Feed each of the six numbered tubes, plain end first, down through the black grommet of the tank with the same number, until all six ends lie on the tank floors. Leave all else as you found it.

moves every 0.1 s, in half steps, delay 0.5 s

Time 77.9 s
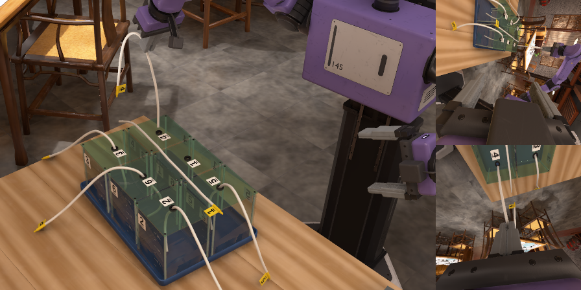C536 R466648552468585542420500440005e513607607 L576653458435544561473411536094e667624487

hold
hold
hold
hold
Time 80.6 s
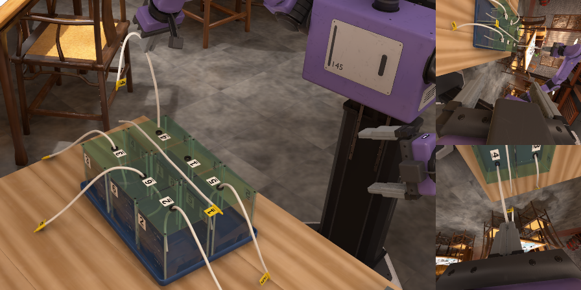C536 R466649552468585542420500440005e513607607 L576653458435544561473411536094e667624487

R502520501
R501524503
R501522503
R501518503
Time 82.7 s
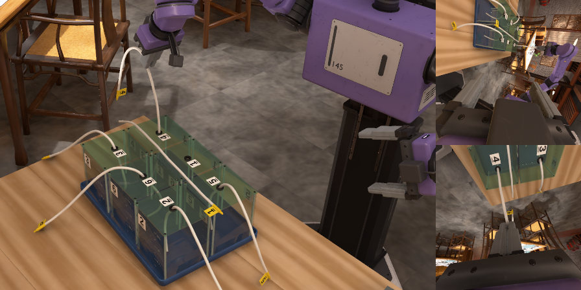C536 R466660552468585542420500440005e509610609 L576653458435544561473411536094e667624487

R514586490
R511566491
R510548492
R506528494
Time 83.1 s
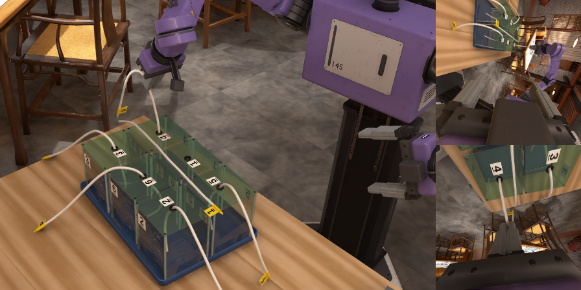C536 R467676552468585543420500440005e504617610 L576653458435544561473411536094e667624487

hold
hold
hold
hold
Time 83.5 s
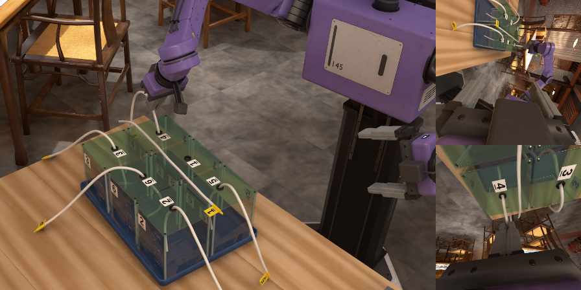C536 R469688551468585542420500440005e501623609 L576653458435544561473411536094e667624487

hold
R502500501500500500510
R502500501500500500509
hold
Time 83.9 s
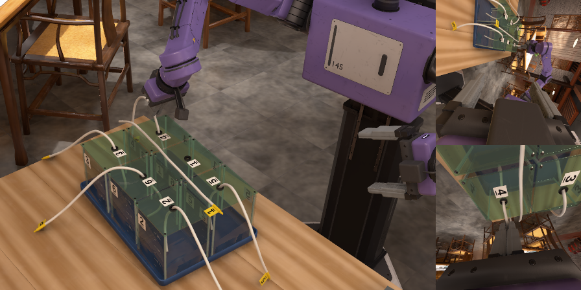C536 R470691550468585542420500440005e500625608 L576653458435544561473411536094e667624487

hold
hold
hold
hold
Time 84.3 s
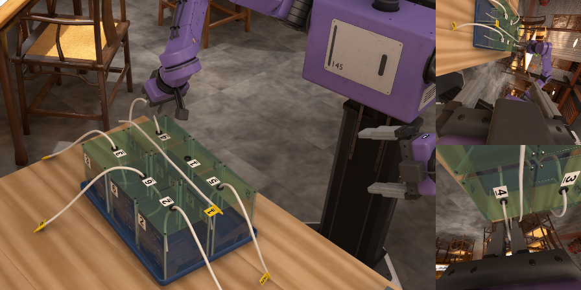C536 R470691550468585542420500440015e500625608 L576653458435544561473411536094e667624487

hold
hold
hold
hold
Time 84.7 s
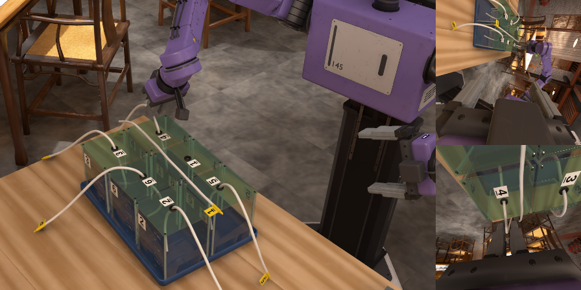C536 R470691551468585542420500440014e500625608 L576653458435544561473411536094e667624487

R503488495
R509472487
R515444471497500498500
R521424454492502494500
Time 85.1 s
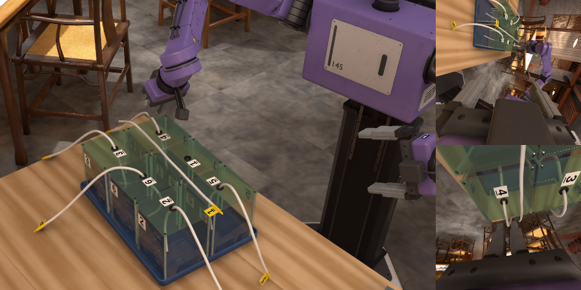C536 R470691551468585542420500440014e500625608 L576653458435544561473411536094e667624487

R521430430476504486500
R517456410460506473500
R510506406447506464500
R504550416440508460500
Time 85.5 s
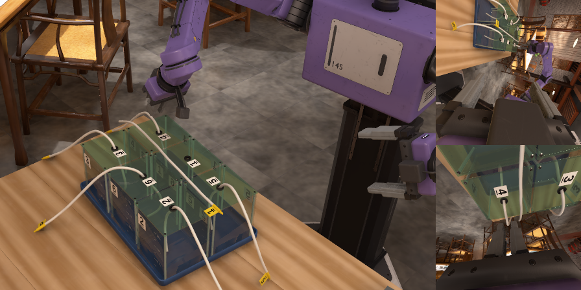C536 R471689550468585542420500440014e501624608 L576653458435544561473411536094e667624487

R500584440444508462500
R499596463452506468500
R501586481467504478500
R501566491
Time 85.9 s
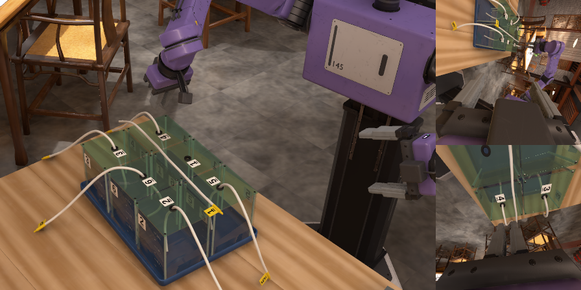C536 R474679539476592532419499441014e504622604 L576653458435544561473411536094e667624487

R502542497
hold
hold
hold
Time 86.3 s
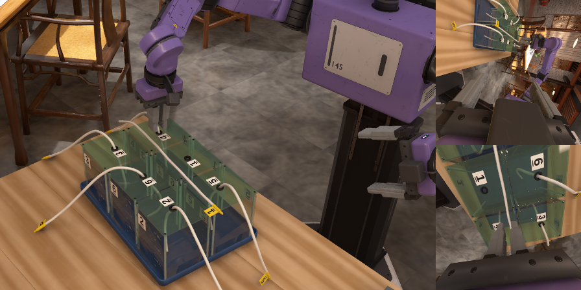C536 R474691530496600506417500444014e498633607 L576653458435544561473411536094e667624487

hold
hold
R500508500500502500500
R502516501
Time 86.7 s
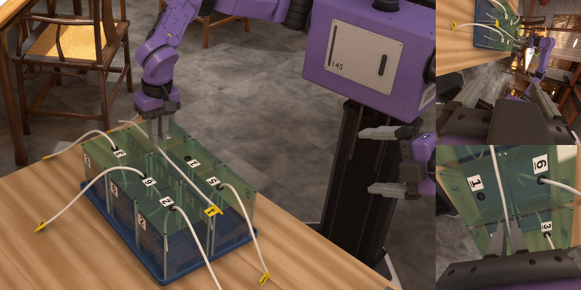C536 R474697529500600500417500445014e495638610 L576653458435544561473411536094e667624487

R502526501
R502530501500502500500
R502526501
R500520500
R500514500
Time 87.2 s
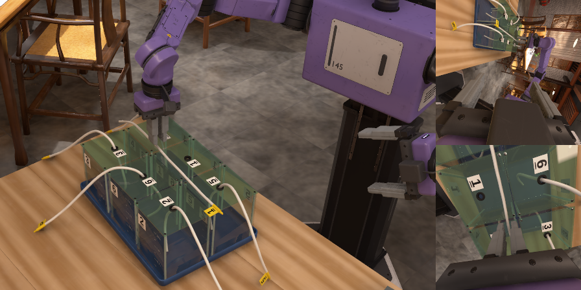C536 R474698529500600500417500445014e495639610 L576653458435544561473411536094e667624487

hold
hold
R500502500
R500502500500500500492
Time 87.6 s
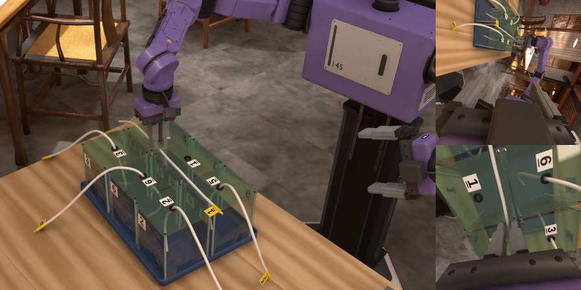C536 R475702529500600500416500446014e495640610 L576653458435544561473411536094e667624487

hold
hold
hold
hold
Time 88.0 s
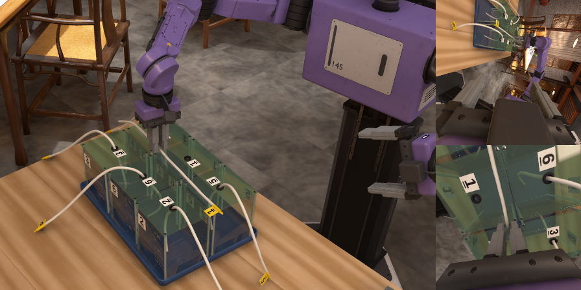C536 R475704529500600500416500446014e494641610 L576653458435544561473411536094e667624487

R499500502500500500497
hold
hold
R500500500500500500507
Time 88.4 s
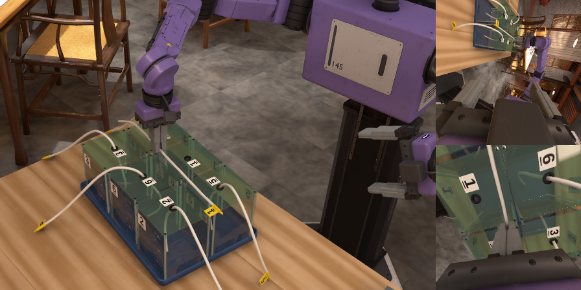C536 R475704529500600500416500446005e494641610 L576653458435544561473411536094e667624487

R500496500
R500478500
R500450500
R500406500498500499500
R503366499497498498500
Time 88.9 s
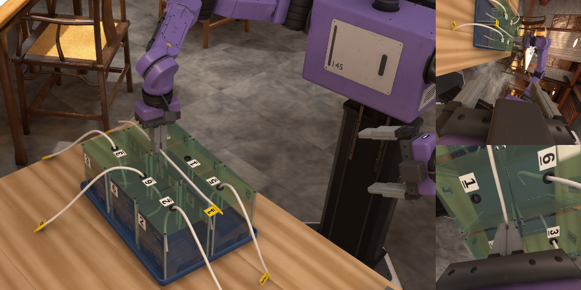C536 R475704529500600500416500446005e494641610 L576653458435544561473411536094e667624487

R506338499493492496500e517440504
R510324499488486492500
R516320498481478485500
R522320496476470479500
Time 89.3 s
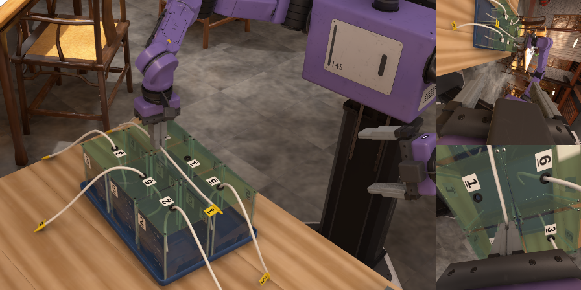C536 R474700529500600500416500446005e495640610 L576653458435544561473411536094e667624487

R534332492469462472500
R546350490464454464500
R557382488460448456500
R563410485458442448500
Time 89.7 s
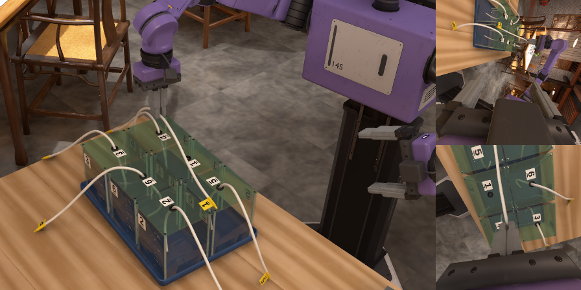C536 R475676529502600496418499442005e497631611 L576653458435544561473411536094e667624487

R572444483461440443500
R576468481465440440500
R578488480471444442500
R576498481476450446500
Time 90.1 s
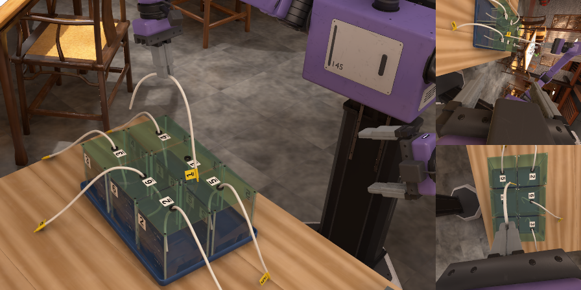C536 R479653528516597484429500430005e500623611 L576653458435544561473411536094e667624487

R570506482484458453500
R561514485488466461500
R551524489491474470500
R542534492496480478500
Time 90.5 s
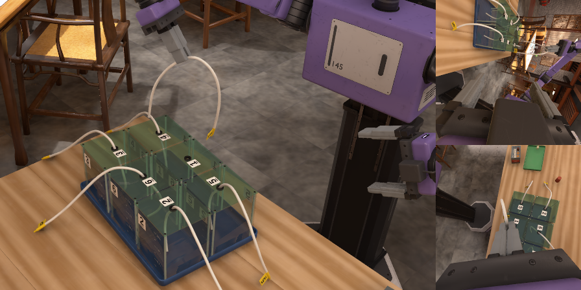C536 R491642525553582476458501409005e501625608 L576653458435544561473411536094e667624487

R531536494497488486500
R519536496
R511528498
R504520501
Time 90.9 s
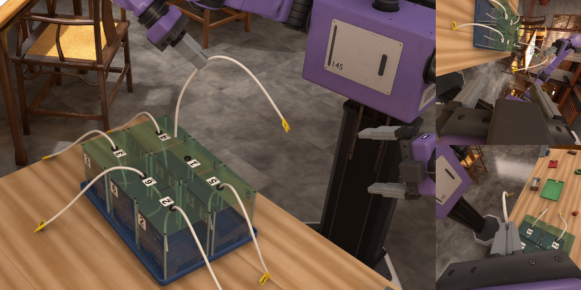C536 R501642523574566483477500403005e501630602 L576653458435544561473411536094e667624487

R502512501
hold
hold
hold
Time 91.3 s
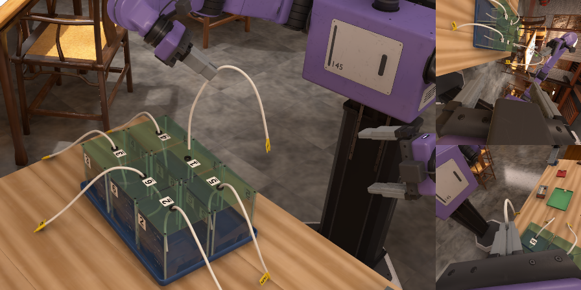C536 R506647521581558488486500401005e500635600 L576653458435544561473411536094e667624487

hold
hold
hold
hold
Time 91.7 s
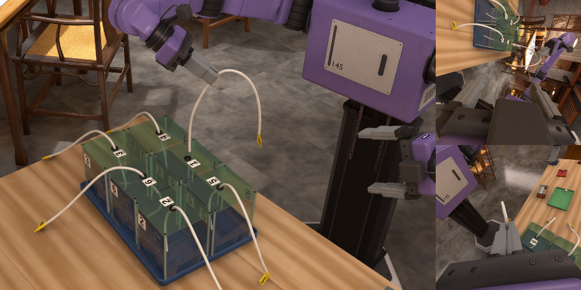C536 R507650521581557488486500401005e499636601 L576653458435544561473411536094e667624487

hold
hold
hold
hold
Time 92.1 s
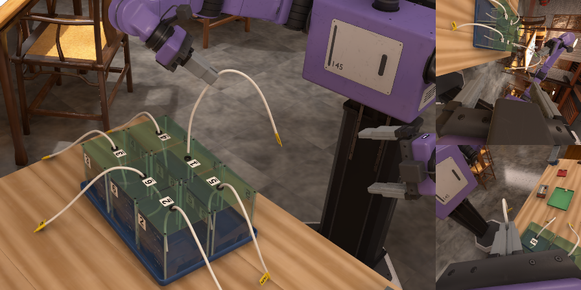C536 R507650521581557488486500401005e499636601 L576653458435544561473411536094e667624487

hold
hold
hold
hold
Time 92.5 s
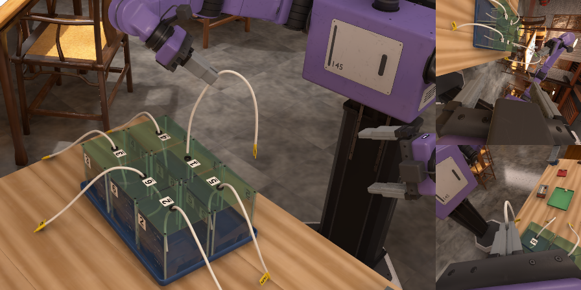C536 R507650521581557488486500401005e499636601 L576653458435544561473411536094e667624487

hold
hold
hold
hold
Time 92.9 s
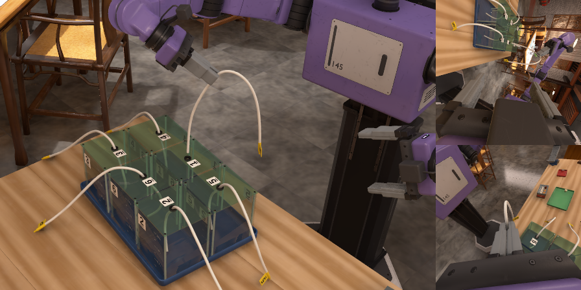C536 R507650521581557488486500401005e499636601 L576653458435544561473411536094e667624487

hold
hold
hold
hold
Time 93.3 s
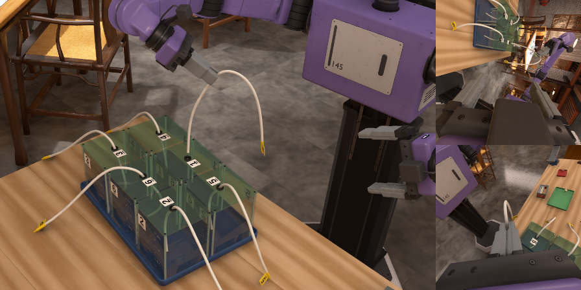C536 R507650521581557488486500401005e499636601 L576653458435544561473411536094e667624487

hold
hold
hold
hold
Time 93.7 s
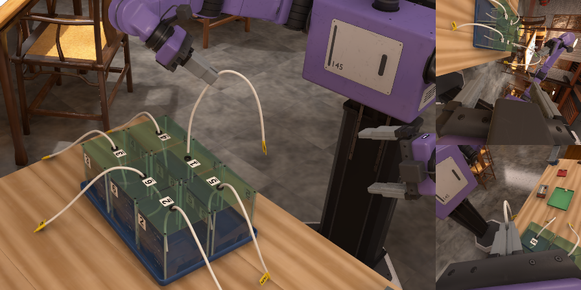C536 R507650521581557488486500401005e499636601 L576653458435544561473411536094e667624487

hold
hold
hold
hold
hold
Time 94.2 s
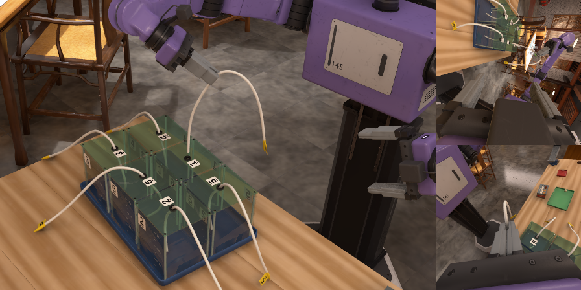C536 R507650521581557488486500401005e499636601 L576653458435544561473411536094e667624487

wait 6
R500504500
R500510500
R500514500
R499516502
R499516502
R500514500
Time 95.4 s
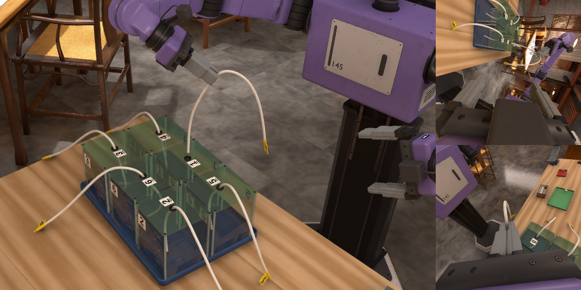C536 R507650521581557488486500401005e499636601 L576653458435544561473411536094e667624487

R500516500
R501520498
R499524497
R499524497
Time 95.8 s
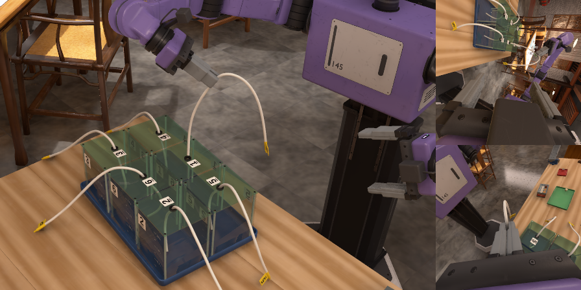C536 R507652521581557488486500401005e499637602 L576653458435544561473411536094e667624487

R498518499
hold
hold
hold
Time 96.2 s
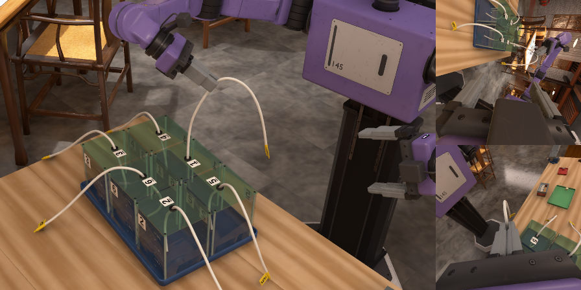C536 R507655521581557488486500401005e498638602 L576653458435544561473411536094e667624487

hold
hold
hold
R500512500
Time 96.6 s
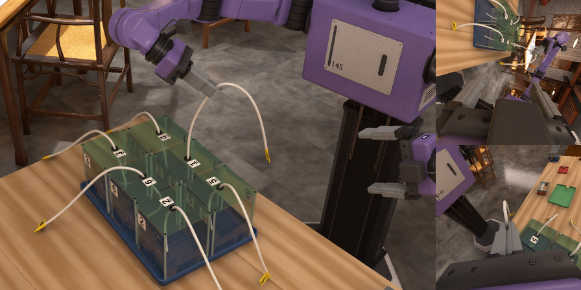C536 R506658521581557488486500401005e498640602 L576653458435544561473411536094e667624487

R499526497
R496552495
R492572494
R489592495
R483602496
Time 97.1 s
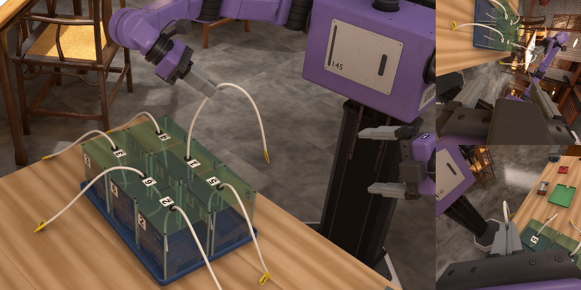C536 R506658521581557488486500401005e498640602 L576653458435544561473411536094e667624487

R481606497
R477604499
R476596500
R474584502
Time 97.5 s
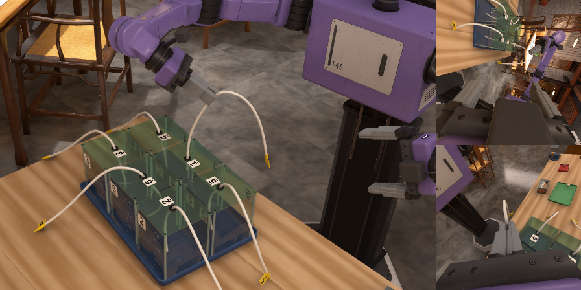C536 R506664521581557488486500401005e497642602 L576653458435544561473411536094e667624487

R477564502
R483546500
R490528501
hold
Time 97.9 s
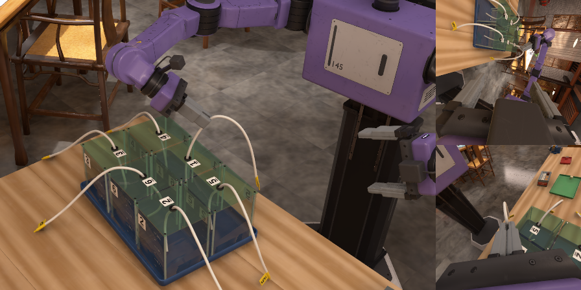C536 R504677520581557488486500401005e497649601 L576653458435544561473411536094e667624487

hold
hold
hold
R500500500500500500510
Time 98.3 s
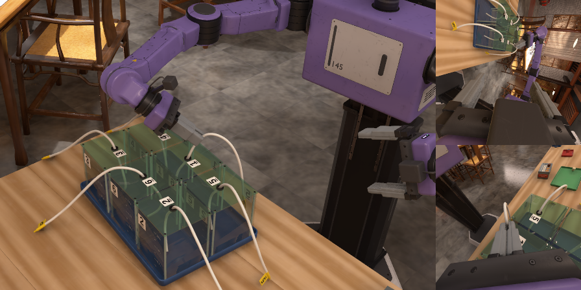C536 R500691520581557488486500401005e498654598 L576653458435544561473411536094e667624487

R500500500500500500509
hold
hold
R499498502
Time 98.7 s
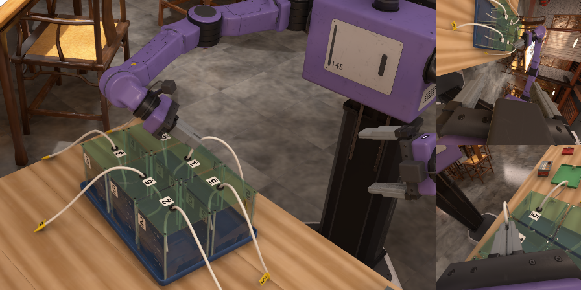C536 R499692520581557488486500401005e498654598 L576653458435544561473411536094e667624487

R489486502
R476470503500500500540
R465442505500500500540
R458412508500500500540
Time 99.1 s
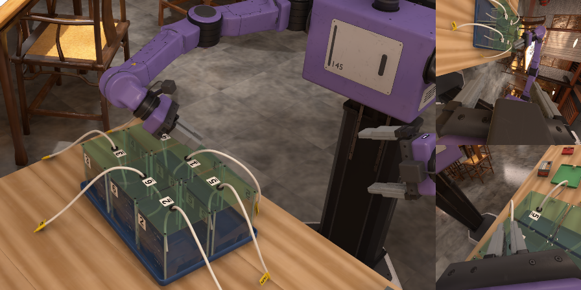C536 R499692520581557488486500401014e498654598 L576653458435544561473411536094e667624487

R466390511500500500540
R477378513500500500534
R489392512
R498416511
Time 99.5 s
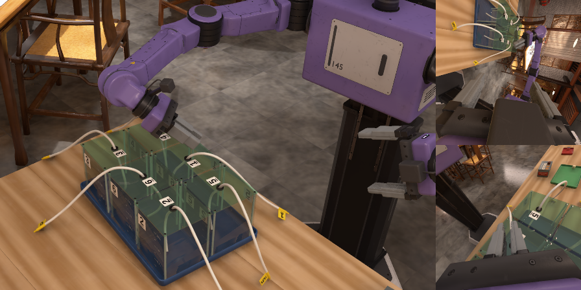C536 R499692520581557488486500401014e499654597 L576653458435544561473411536094e667624487

R500450507
R502474504
hold
hold
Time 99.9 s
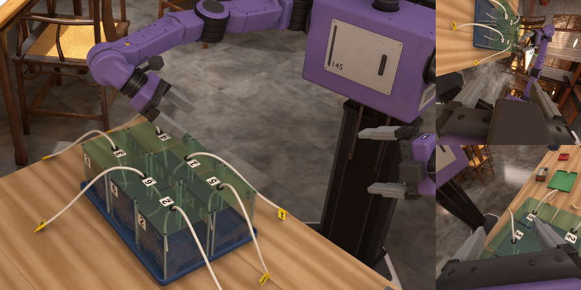C536 R493679521581557488486500401094e503647592 L576653458435544561473411536094e667624487

hold
hold
hold
hold
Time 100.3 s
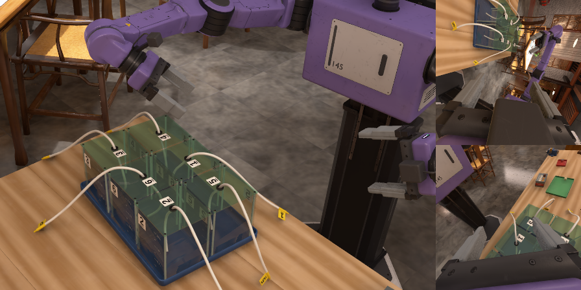C536 R492666523581557488486500401094e504642591 L576653458435544561473411536094e667624487

hold
hold
hold
hold
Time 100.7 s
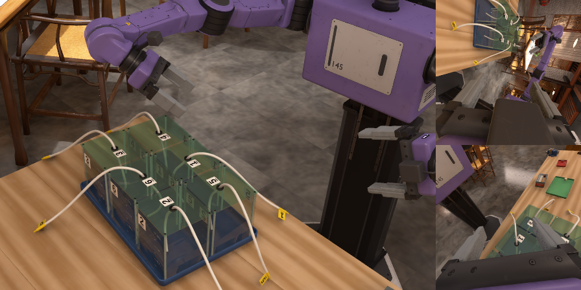C536 R492666523581557488486500401094e504642591 L576653458435544561473411536094e667624487

hold
hold
hold
hold
